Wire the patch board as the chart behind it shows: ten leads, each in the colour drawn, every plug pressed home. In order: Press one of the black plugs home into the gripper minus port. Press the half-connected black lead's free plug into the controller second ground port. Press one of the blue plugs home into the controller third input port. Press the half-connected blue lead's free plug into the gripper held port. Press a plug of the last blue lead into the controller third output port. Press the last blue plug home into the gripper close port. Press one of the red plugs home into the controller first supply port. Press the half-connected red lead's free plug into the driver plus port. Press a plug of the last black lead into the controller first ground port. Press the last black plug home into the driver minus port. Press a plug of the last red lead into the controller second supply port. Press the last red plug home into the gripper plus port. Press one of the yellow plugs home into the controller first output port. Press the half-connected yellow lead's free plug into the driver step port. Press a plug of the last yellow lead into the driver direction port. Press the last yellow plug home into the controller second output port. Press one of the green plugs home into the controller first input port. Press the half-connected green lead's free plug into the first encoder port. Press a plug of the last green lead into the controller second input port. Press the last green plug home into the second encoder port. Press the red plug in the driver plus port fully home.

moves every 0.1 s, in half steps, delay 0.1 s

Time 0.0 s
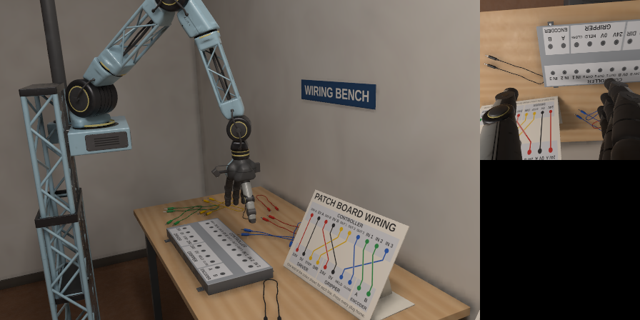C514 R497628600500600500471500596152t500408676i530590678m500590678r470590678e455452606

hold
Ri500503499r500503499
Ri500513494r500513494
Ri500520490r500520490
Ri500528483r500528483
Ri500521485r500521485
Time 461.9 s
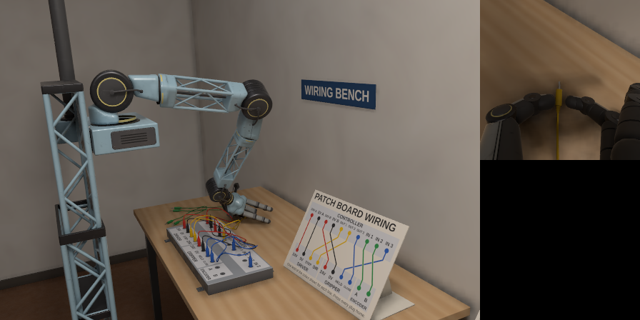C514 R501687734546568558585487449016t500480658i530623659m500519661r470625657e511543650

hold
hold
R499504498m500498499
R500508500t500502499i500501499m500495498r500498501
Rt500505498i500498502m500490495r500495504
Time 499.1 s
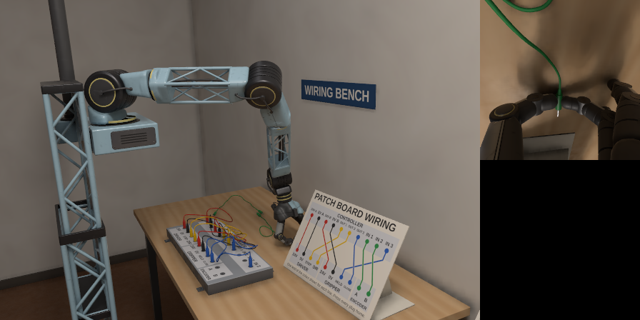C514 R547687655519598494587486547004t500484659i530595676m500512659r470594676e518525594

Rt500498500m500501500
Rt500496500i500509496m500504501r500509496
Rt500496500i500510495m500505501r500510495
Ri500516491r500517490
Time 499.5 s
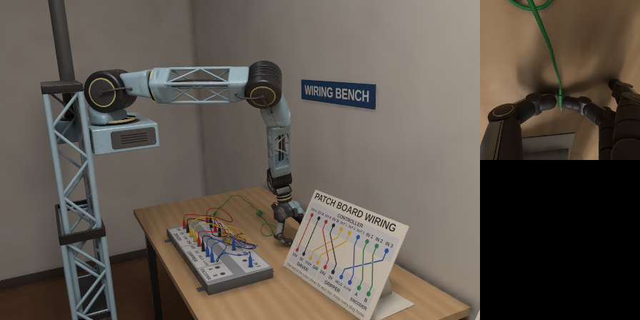C514 R547687655519598494587486547009t500481658i530599674m500514659r470599675e518525594

Ri500516490r500516490
Ri500516489r500515489
R500498500i500512491m500501500r500512491
R500488500i500508494r500509493
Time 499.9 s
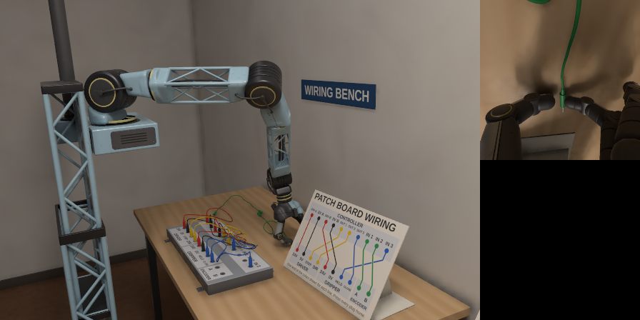C514 R547687655519598494587486547014t500479658i530618663m500518660r470617663e518525594

R500476500i500505496
R500468500
R497468499
R500478500
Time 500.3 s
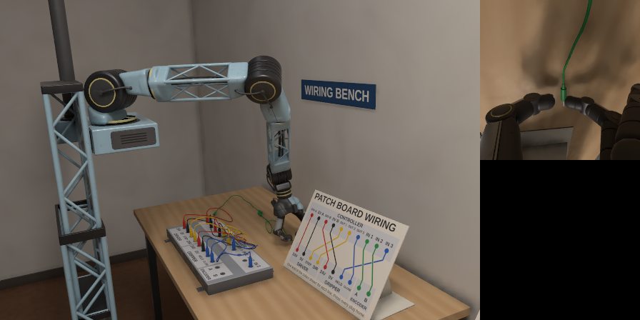C514 R547681655519598494587486547015t500479658i530625657m500518660r470624657e518520594

R500492500
hold
Rr500500499
hold
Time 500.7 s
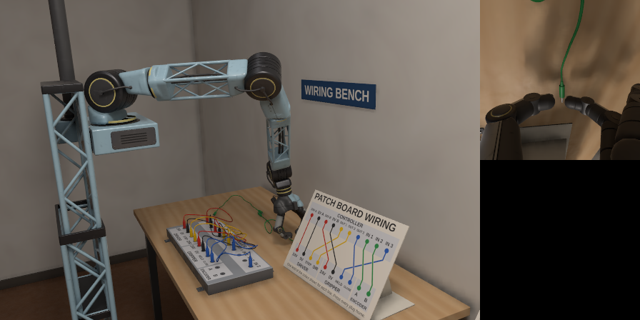C514 R547680655519598494587486547015t500479658i530625657m500518660r470624657e518519594

R500498500r500501499
R500482500501500502500e498486490
R500458500e495466485
R501422497503498501500t500500499e491438474
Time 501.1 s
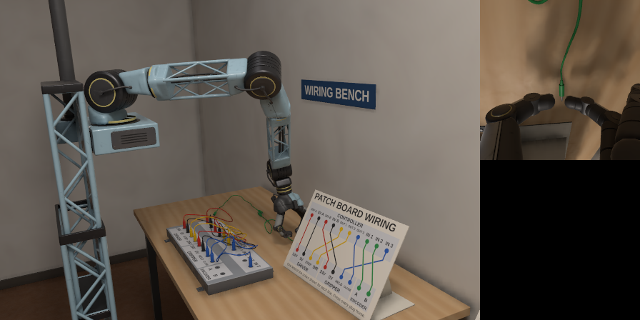C514 R547676655518598494587486547015t500479658i530625657m500518660r470625656e517516592

R502390499505496502500e484408468
R503366501503494503500e477390466
R501356502503492503500
R501352502503490503500
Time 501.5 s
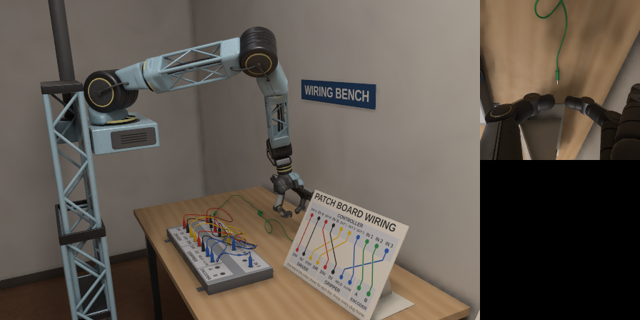C514 R547653655518598498585486550015t500479658i530625657m500518660r470625657e514500587

R502352499502486504500e455386467
R503372501496470500500e457404477
R501402502488452492500e465422494
R497440503481440482500
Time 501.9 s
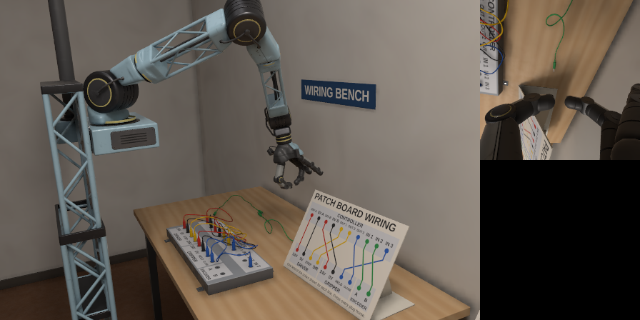C514 R547625655519598500575485564015t500479658i530625657m500518660r470625657e506477581

R497468503480436474500
R497486503483440470500e486452552
R498492501486446469500e488462542
R497494499490450472500e494488507
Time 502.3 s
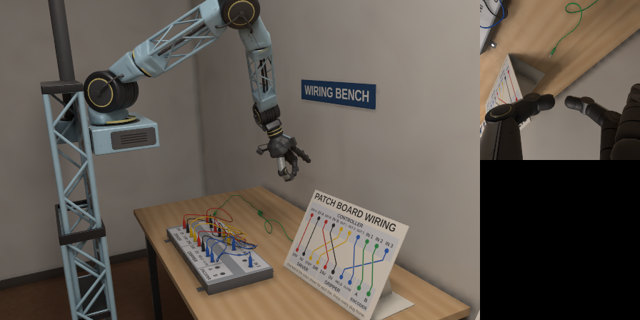C514 R547619655538593499537486592015t500479658i530625657m500518660r470625657e501465587

R497496499493452473500
R498496496497452473500
R497496499501450473500e499532426
R497496499504448474500
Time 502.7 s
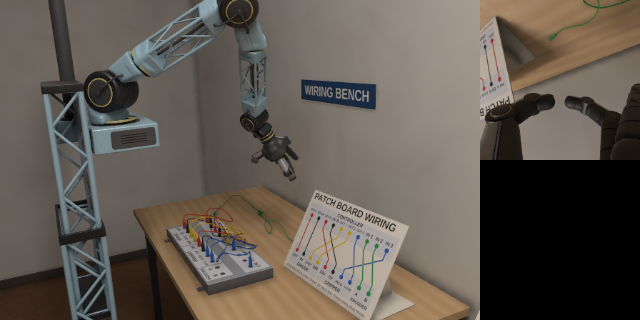C514 R547617655553584511499487599015t500479658i530625657m500518660r470625657e500464585

R500498496507446475500e490548391
R503500497508438483500
R506498498507430491500e469534387
R507498495500430500500
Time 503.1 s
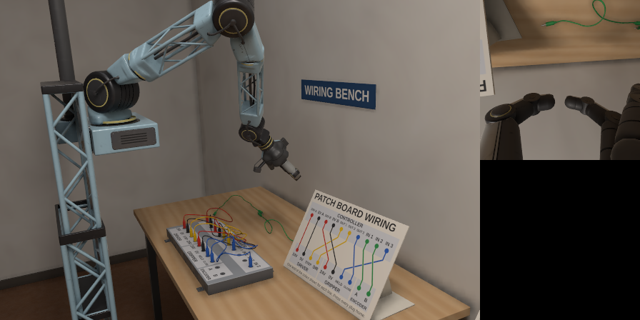C514 R547617656554575537457487589015t500479658i530624657m500518660r470625657e498471566

R507500495492436512500
R508500499485442520500
R507500506478448520500
R506498504472454521500e513450606
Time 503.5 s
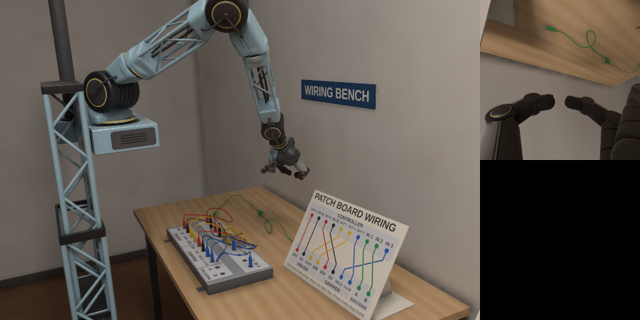C514 R547617656527582550423487562015t500479658i530624657m500518660r470625657e494468562

R506498504470456522500
R507498506463454520500e519478609
R506500508454452520500e523492612
R507502510446450517500e529510612
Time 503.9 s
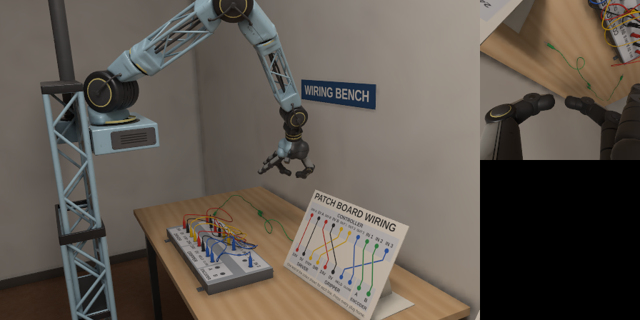C514 R547617656500594534408487536015t500479658i530624657m500518660r470625657e497461581

R505504511440446513500e533528610
R503506512434442509500e535544611
R501506513430442504500e536558609
R499508513429446498500e533564606
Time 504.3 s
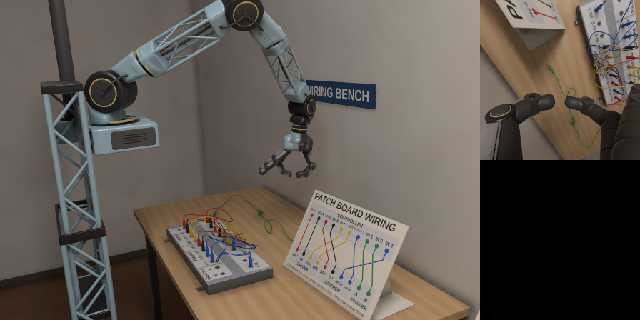C514 R548619656486598489401487502015t500479658i530624657m500518660r470625657e504466601

R497510512435452491500e521554613
R496512511442454488500e504536629
R494522511447452484500e493530640
R493540509448450481500e488540643
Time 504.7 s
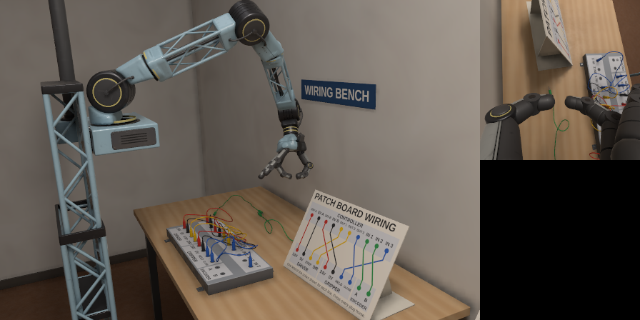C514 R548621657503585447405486472015t500479658i530624657m500518660r470625657e509476623

R492574506460454483500e495568624
R494614502477468488500e506596589
R496642500491482493500e514616562
R496652500497490497500e514630548
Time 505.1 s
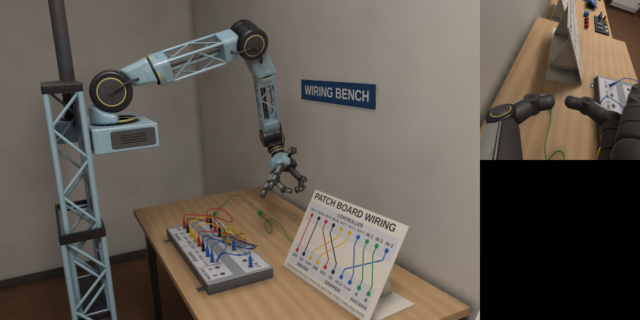C514 R548639657528569433414486450015t500479658i530624657m500518660r470625657e508490647

R494646501499492498500e511626535
R494634501499494498500e504618529
R496616500e499602522
R498594501502498499500
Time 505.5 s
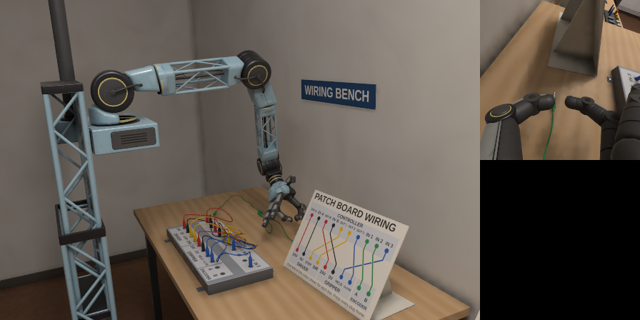C514 R548668658532567433417486446015t500479658i530624657m500518660r470625657e511516655

R498568501
R497544499
R497524499
hold
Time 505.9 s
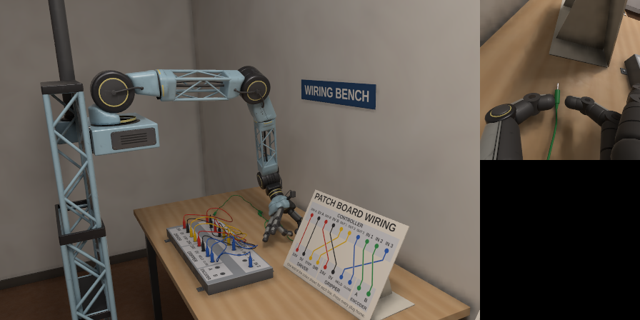C514 R548681658532567433417486446015t500479658i530624657m500518660r470625657e510530658

hold
R500500500
hold
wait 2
R501500497
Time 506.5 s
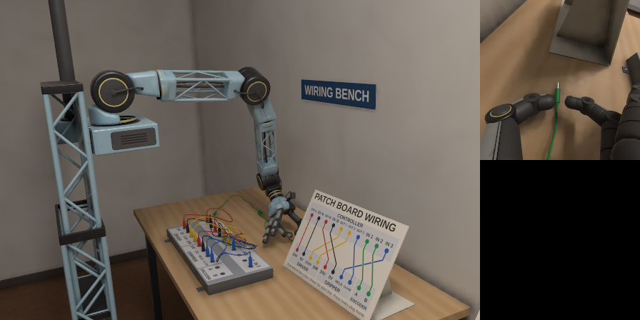C514 R548681658532568434417486446015t500479658i530624657m500518660r470625657e510531658

R505502496e502504495
R506504493e504508489
R506506493
R504506494
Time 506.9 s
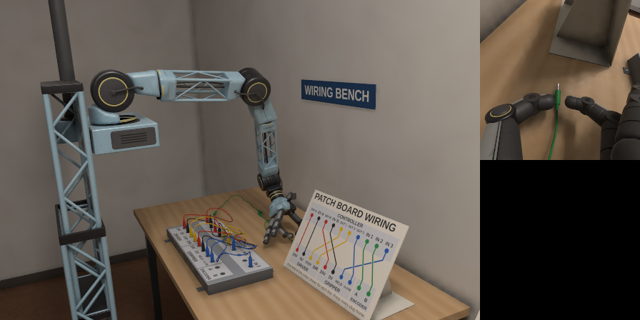C514 R549682657532567434417486446015t500479658i530624657m500518660r470625657e510531657

R502508495
R500510496
R499512498
R500512500
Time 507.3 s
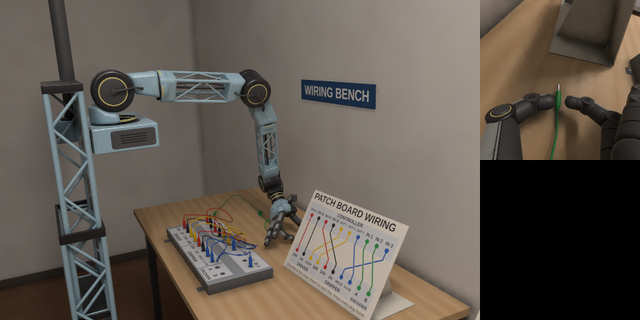C514 R549684656532568434417486446015t500479658i530624657m500518660r470625657e510533656

R500512500
R500510500
R500510500
R500510500
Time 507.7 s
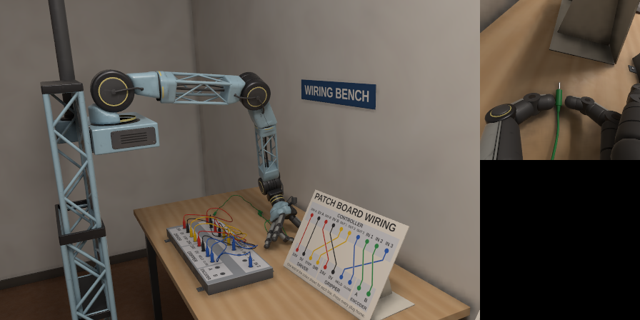C514 R549687656532567434417486446015t500479658i530624657m500518660r470625657e510536657

R500512500
R500500500t500500501
hold
hold
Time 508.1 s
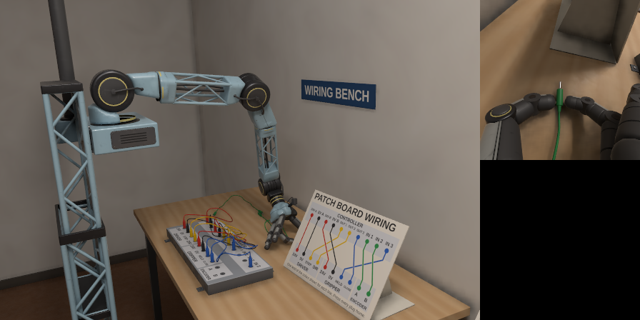C514 R549687656532568434417487446015t500480657i530624657m500518660r470625657e510536657

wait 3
R497504499t500501500
R497508499m500498499r500499501
Rt500505498i500498502m500492497r500495504
Rt500508496i500494505m500486493r500493506
Rt500511495i500491508m500484491r500492506
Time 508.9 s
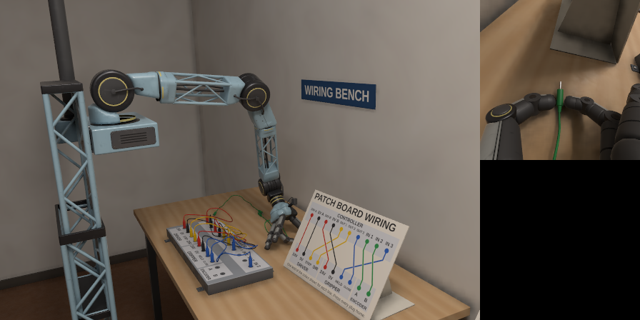C514 R550687656533568434417487446012t500481657i530624658m500516659r470623658e510536657

Rt500510495i500492507m500487493r500492506
Rt500511495i500492506m500487493r500492506
R500504500i500492505m500486493r500492506
R500498500t500511495i500495504m500485493
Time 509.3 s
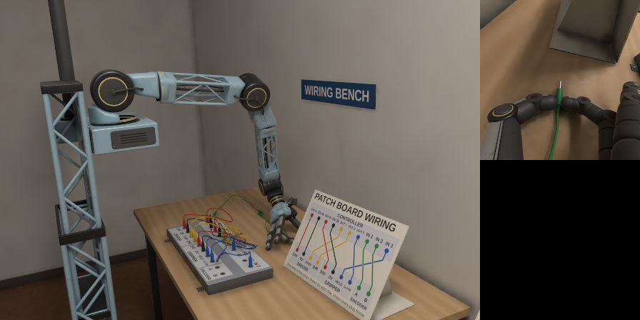C514 R549687656532568434417486446005t500483657i530614666m500512657r470619661e510536657

R499486498t500512494r500492506
R502470499i500502499m500484491r500492505
R502458499t500513493m500483490r500492505
R501456502t500509495i500499500m500487493r500492505e505458491
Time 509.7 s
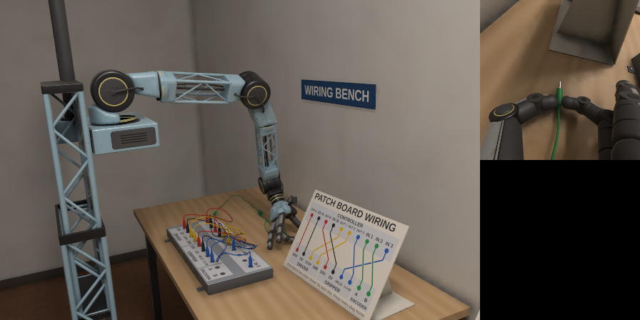C514 R549684656532568434417486446004t500484658i530608670m500512659r470611667e510533657

R500460500t500506497m500492496r500492505
R500476500r500492505
R502490499r500491504
Rr500493503
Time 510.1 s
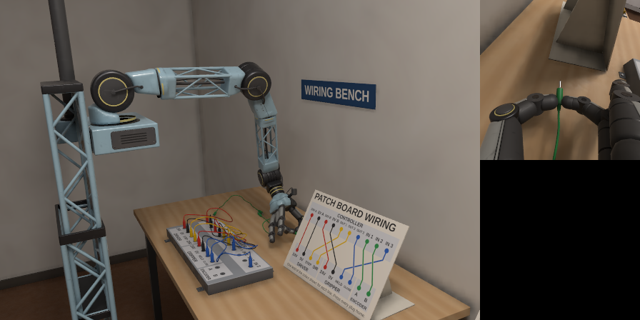C514 R549677656532568434417487446004t500484658i530602674m500512659r470602673e511526656

hold
R499496498t500507496m500490495
R499480498t500508495m500489494r500499501
R499456498500502500500
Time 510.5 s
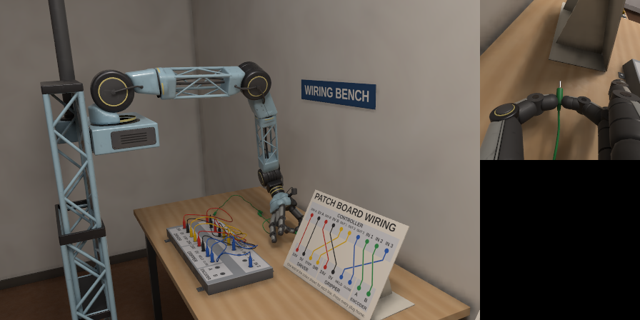C514 R549676656532568434417486446004t500484658i530601674m500512659r470596676e511526656

R497424499501506502500m500488493e505432481
R497394497503508503500t500509495m500487493e505406467
R494376496506514504500e501388458
R490370491508522503500t500511494m500484491e497386449
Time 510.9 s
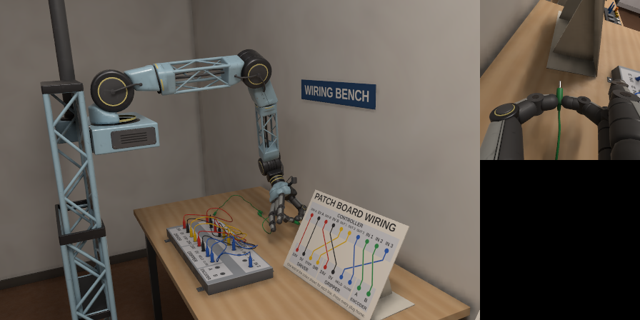C514 R548662656530569434416486448004t500484658i530601674m500512659r470595676e511512652

R484386487513538505500t500512493m500482489e500402430
R477412477519554509500t500514491m500479487e505424411
R473444473526566509500t500515490m500477485e510450398
R470468472530572504500t500517489m500475483e511466389
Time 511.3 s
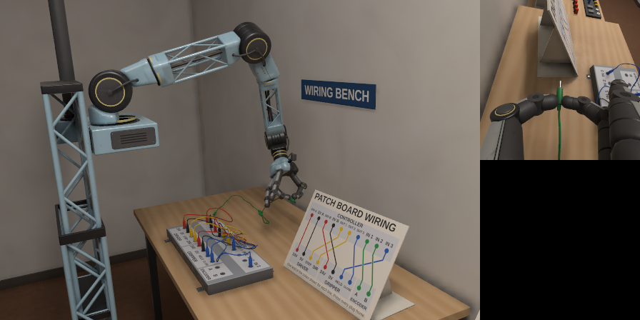C514 R544638653512576436406488469004t500485659i530601674m500512660r470595676e511491638

R468482472531574502500e508474383
R468486472532574499500e502472379
R468488470532574493500e493466379
R468490470530576489500e484460383
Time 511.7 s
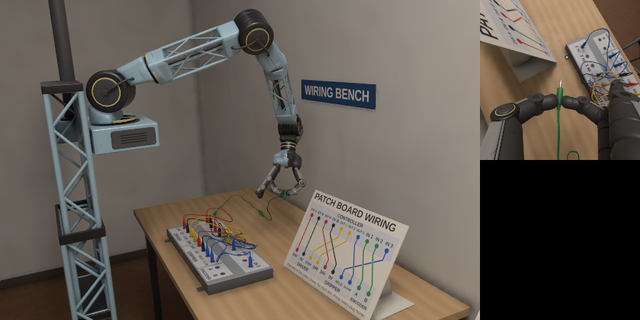C514 R537634647483588456402490517004t500485659i530601674m500512659r470595676e512483615

R466492471529574487500
R466492471528574484500
R466494471524572479500
R464494472521572478500
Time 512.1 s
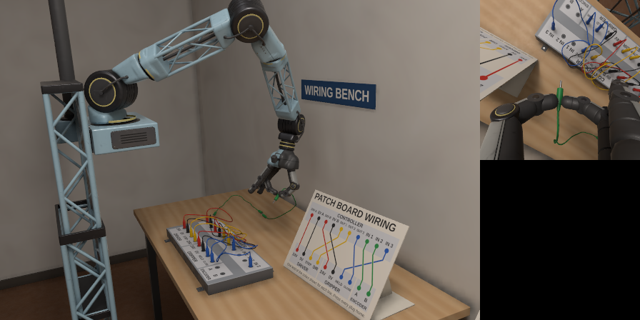C514 R530632642478597486423492563004t500485659i530601674m500512659r470595676e507473595

R465496476516566478500
R468498477512560477500
R475498483508550479500e473444553
R483498490504534485500
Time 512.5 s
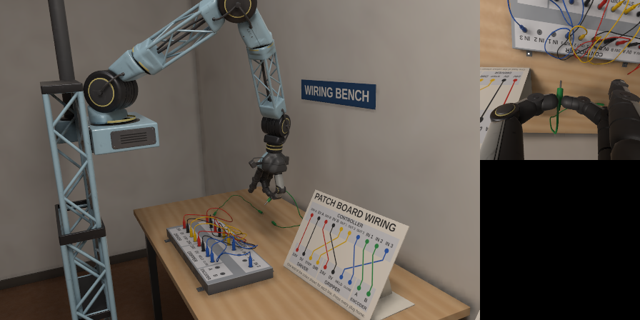C514 R523632637493600504460493591004t500485659i530601674m500512659r470595676e499459593

R488500492500522491500
R491500493499518494500
R489500494501518493500
R489500494500518491500
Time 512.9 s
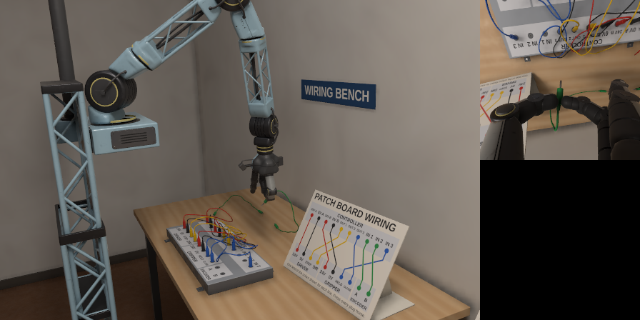C514 R520632635503600507479494598004t500485659i530601674m500512659r470595676e496453606

R490500491499518492500
R491500495499518492500
R491500493499518492500e478498610
R491500493497518493500
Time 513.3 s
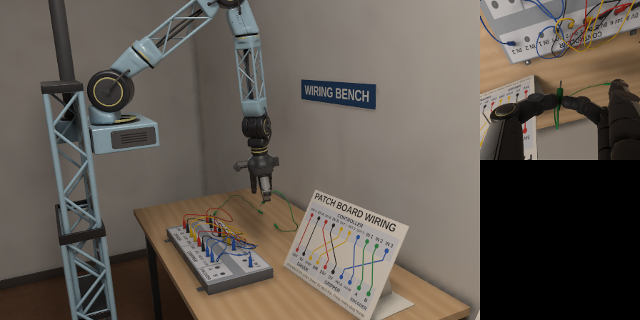C514 R518632634510599507494494600004t500485659i530601674m500512659r470595676e492450630

R491498495496518491500
R493500494496520491500
R491500493496520491500
R491500493496520491500
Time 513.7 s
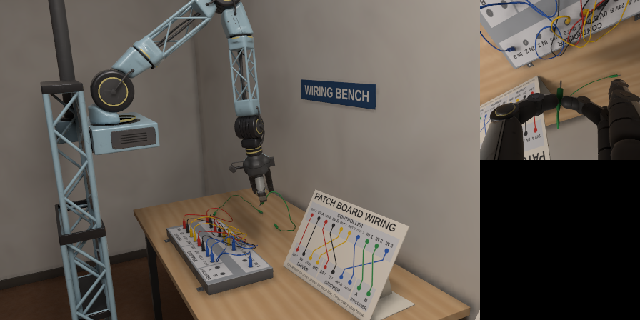C514 R516632633516599504506495600004t500485659i530601674m500512659r470595676e489451644

R491500493496520491500
R487502495495524489500
R483504492492530486500
R482502493489534485500
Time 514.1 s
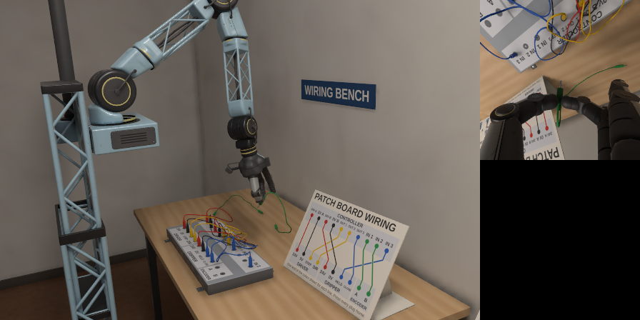C514 R514632631523597499522496598004t500485659i530601674m500512659r470595676e485454659

R482502493488536483500
R481502491488538483500
R480506489486540482500
R478506490484542483500
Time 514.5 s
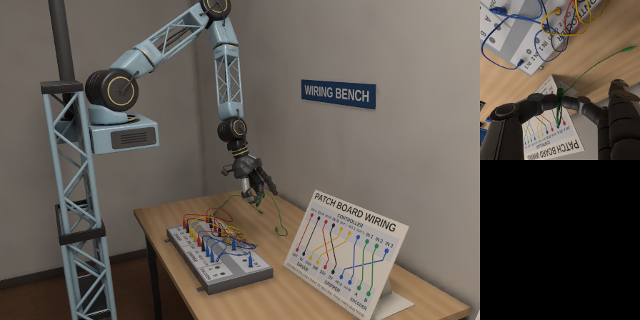C514 R511632629531594486546498589004t500485659i530601674m500512659r470595676e476461680

R474506491482544484500
R474508490480546485500
R473510488478546484500
R471514489476550484500
